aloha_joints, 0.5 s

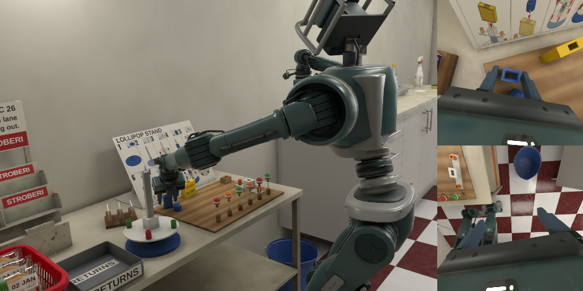R joints 142 89 -117 124 -75 110 -143, 307 -383 318, 0 0 -100, 0 -100 0, 110. L joints 71 30 -93 63 -97 38 -3, 646 144 42, 43 -35 -83, -61 -79 2, 48. Torso joints 390. Base. Camera -250 1166 565, 52 -82 -24, -85 -53 -6
[1.235, 0.519, -1.618, 1.103, -1.688, 0.661, -0.060, 0.43, 2.478, 1.547, -2.046, 2.160, -1.305, 1.915, -2.488, 1.00, 0.390, 0.000, 0.000, 0.000]

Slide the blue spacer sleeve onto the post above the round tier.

[1.236, 0.522, -1.619, 1.108, -1.690, 0.660, -0.057, 0.22, 2.478, 1.547, -2.046, 2.159, -1.305, 1.915, -2.488, 1.00, 0.390, 0.000, 0.000, 0.000]
